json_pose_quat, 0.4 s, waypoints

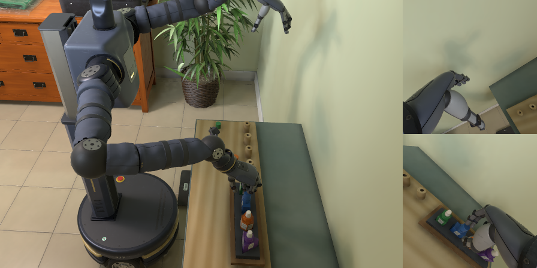R 522 -413 146, 0 0 -100, 99 11 0, 27, tips 15 26 124, 24 68 126, 7 68 125, -10 41 66, -21 39 59. L 625 76 451, 0 0 -100, -100 0 0, 96, tips 15 12 123, 21 -106 124, 4 -106 125, -13 -107 122, -28 -104 102. Base. Camera 398 -1105 985, -1 75 -66, 100 3 2
{"right": {"position": [0.522, -0.413, 0.146], "rotation": [0.002, 0.668, 0.745, -0.001], "gripper": 0.027, "thumb": [0.015, 0.026, 0.124], "index": [0.024, 0.068, 0.126], "middle": [0.007, 0.068, 0.125], "ring": [-0.010, 0.041, 0.066], "little": [-0.021, 0.039, 0.059]}, "left": {"position": [0.625, 0.076, 0.451], "rotation": [0.000, -0.707, 0.707, 0.000], "gripper": 0.096, "thumb": [0.015, 0.012, 0.123], "index": [0.021, -0.106, 0.124], "middle": [0.004, -0.106, 0.125], "ring": [-0.013, -0.107, 0.122], "little": [-0.028, -0.104, 0.102]}, "base": [0.000, 0.000, 0.000]}

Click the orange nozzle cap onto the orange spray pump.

{"right": {"position": [0.521, -0.354, 0.154], "rotation": [0.002, 0.703, 0.711, -0.001], "gripper": 0.034, "thumb": [0.015, 0.022, 0.124], "index": [0.024, 0.071, 0.126], "middle": [0.006, 0.072, 0.125], "little": [-0.022, 0.040, 0.059]}, "left": {"position": [0.625, 0.076, 0.450]}}
